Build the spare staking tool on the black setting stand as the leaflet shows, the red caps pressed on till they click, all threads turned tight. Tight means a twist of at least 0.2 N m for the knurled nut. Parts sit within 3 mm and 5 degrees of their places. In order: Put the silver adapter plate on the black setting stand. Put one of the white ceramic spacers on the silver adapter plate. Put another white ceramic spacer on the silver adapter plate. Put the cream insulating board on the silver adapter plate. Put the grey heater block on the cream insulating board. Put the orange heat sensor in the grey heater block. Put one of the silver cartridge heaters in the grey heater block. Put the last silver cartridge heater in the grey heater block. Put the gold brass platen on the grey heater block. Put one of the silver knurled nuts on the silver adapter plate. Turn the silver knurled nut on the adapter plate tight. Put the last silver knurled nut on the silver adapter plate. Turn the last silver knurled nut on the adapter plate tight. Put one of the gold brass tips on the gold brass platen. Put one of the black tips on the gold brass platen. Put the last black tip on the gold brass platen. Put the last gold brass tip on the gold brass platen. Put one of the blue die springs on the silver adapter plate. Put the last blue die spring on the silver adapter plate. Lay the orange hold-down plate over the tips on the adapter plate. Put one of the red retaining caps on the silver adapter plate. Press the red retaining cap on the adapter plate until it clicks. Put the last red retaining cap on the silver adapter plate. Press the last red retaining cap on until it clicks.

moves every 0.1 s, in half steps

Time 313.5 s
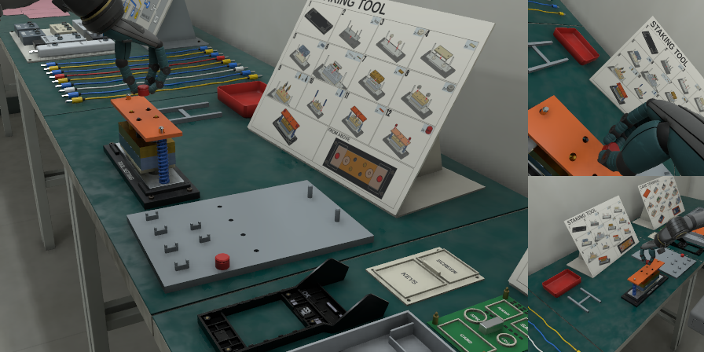C525 R450573487500600500589500546009t513527604i518547605m503551605e427523391

R438504622e563486627
R451520598e546496609
R466532567
R481528536
hold
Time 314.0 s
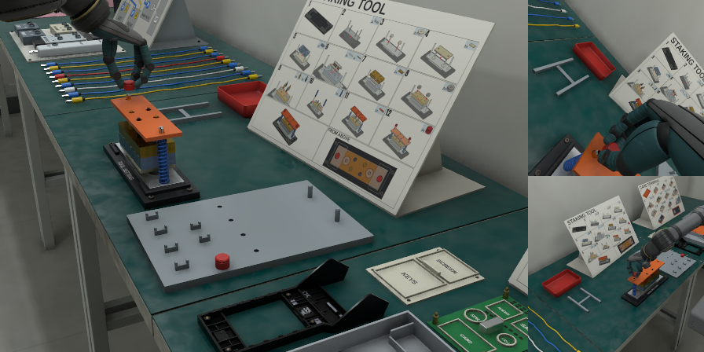C525 R441578503500600500589500546009t513527604i518547605m503551605e436522412

Rt499505499i500499500
hold
Rm500497499
Rt499506498
hold
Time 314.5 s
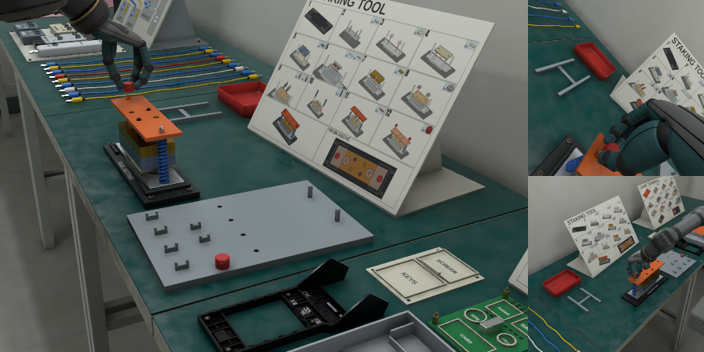C525 R441578504500600500589500546010t513527604i518547605m503551605e436522413

hold
R501500498
hold
hold
R500502500
R498504501500502500500
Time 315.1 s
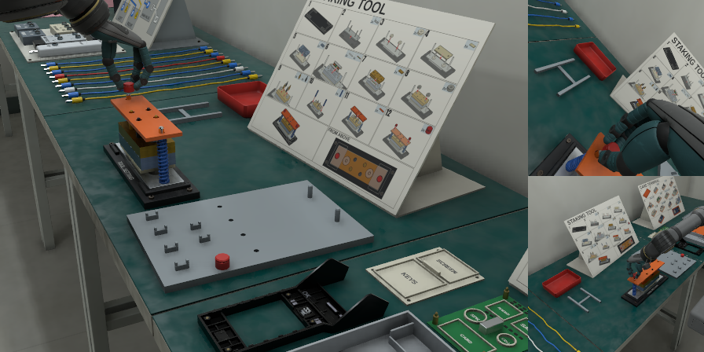C525 R441578503500600500589500546010t513527604i518548605m503552605e436523413

R496508505
R497510503
R498512501
R500512500
R500510500
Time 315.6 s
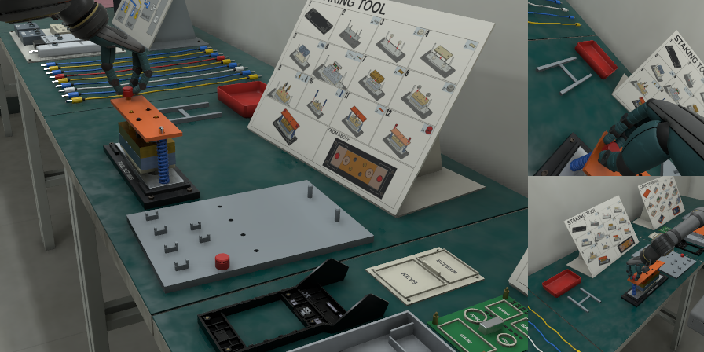C525 R440580504500600500589500545010t513527604i518548605m503552605e437523414

R500510500
R500510500
R501508498
hold
Ri499497499m501496499
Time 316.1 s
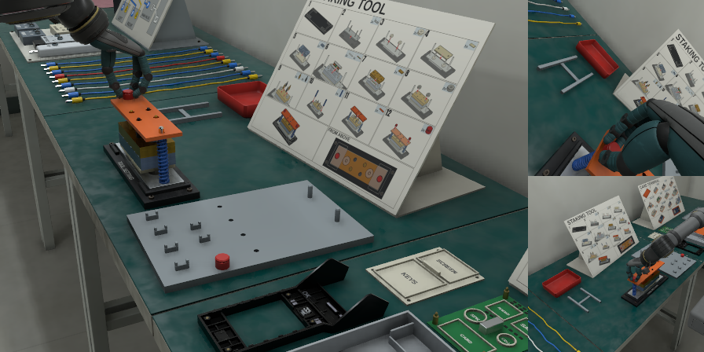C525 R440582504500600500589500545009t512528604i518547605m503552605e437523414

Rt500507498
Rt500508498i499496498m501495498
hold
R500500500
hold
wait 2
